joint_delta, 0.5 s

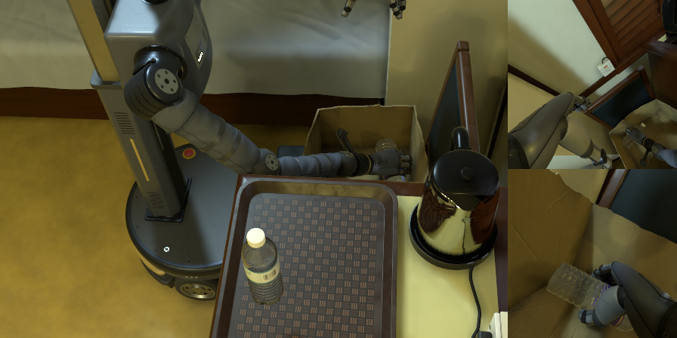R joints 42 7 -84 42 -39 -11 118, 617 13 489, 22 33 -92, 91 26 31, 65, tips 15 12 125, 21 95 126, 4 91 125, -13 87 122, -27 91 108. L joints 120 11 -84 82 -97 93 -110, 547 -28 1124, 0 0 -100, -100 0 0, 96, tips 15 12 123, 21 -106 124, 4 -106 125, -13 -107 122, -28 -104 102. Torso joints 563. Camera 560 -1222 2189, -17 57 -81, 98 13 -11

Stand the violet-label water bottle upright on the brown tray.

R537523425550568465509472t503540488i500473498m501483499r500493499l499497501 L501500501501501501501500
